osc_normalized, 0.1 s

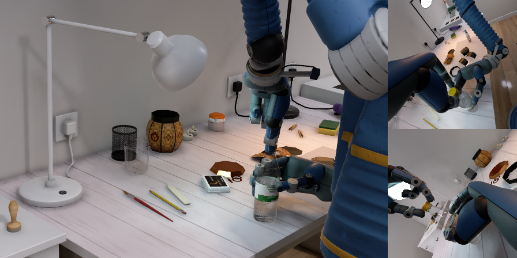R 439 -71 857, 10 100 1, 100 -10 1, 54, tips 28 35 198, 37 115 200, 7 115 199, -22 113 194. L 442 -59 971, 0 0 -100, -50 87 0, 16, tips 27 -46 197, 28 -105 199, 11 -70 119, -18 -65 106. Camera -443 1267 1528, 62 -71 -32, -74 -67 6

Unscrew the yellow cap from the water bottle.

[0.000, 0.000, 0.000, 0.000, 0.000, 0.000, 0.49, 0.000, 0.000, 0.000, 0.000, 0.000, 0.000, 0.000, 0.000, 0.000, 0.000, 0.000, 0.000, 0.000, 0.000, 0.000, 0.000, 0.000, 0.000, 0.94, 0.000, -0.011, -0.002, 0.000, 0.007, -0.002, 0.000, 0.006, -0.001, 0.000, 0.000, 0.000]
